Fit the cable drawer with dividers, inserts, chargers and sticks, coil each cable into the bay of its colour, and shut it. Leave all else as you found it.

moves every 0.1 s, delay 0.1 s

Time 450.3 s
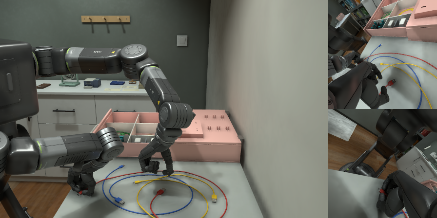C518 R433633445499600501413498549002t518535606i519559608m506544574r490540566l478539560e401570387 L494616443517598488580479444011t518471607i518435608m506457574r490460566l478461560e473536495

Rt501503498i501497498m500500498r500500498l501500498
Rt501507496i501493496m500500497r500500497
Rt501508496i501492496m500500497r500500497l501500497
Rt501509496i502491496m500500497r500500497
Ri502491496m500500497r500500497l501500497
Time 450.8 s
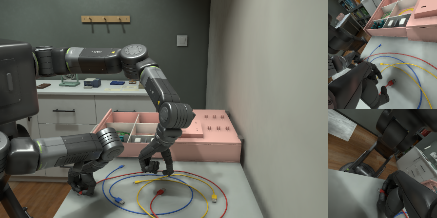C518 R433634445499600501413498549001t518535606i519557607m506544571r490540563l479539557e401570387 L494616443517598488580479444011t518471607i518435608m506457574r490460566l478461560e473536495

Rm500500497r500500497
Rm500500497r500500497l500500498
R499500499m500500497r500500497l500500498 L499499499501500500500
R499497499 L498500498502500502500
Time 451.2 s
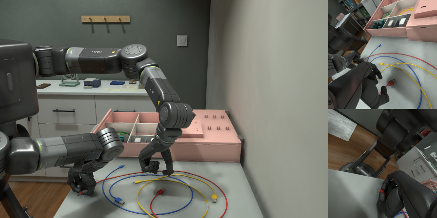C518 R433634445499600501413498549000t518535606i520557607m506544567r490540560l479539554e401570387 L494616443517598488580479444011t518471607i518435608m506457574r490460566l478461560e473536495

R499493499m500500497r500501498l500501498 L497503497504500505500
R497485500499500497500 L497505495506500509500
R494478502497500495500 L496507494507500510500
R491473504495500491500m500501499r499501499l500501499 L496506494507500509500
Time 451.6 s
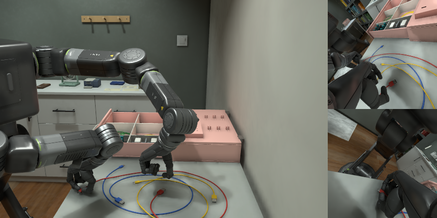C518 R433630445501600500413501549000t518535606i520557607m506544564r491541558l479540552e401569386 L494618442509599494581489443011t518471607i518435608m506457574r490460566l478461560e472539490

R489473505493500488500 L496504496505500507500
R489478506494501488500 L497502498503500504500
R490485504495501491500r500501499l500501499 L498500500501500502500
R494492502497500495500 L498499500
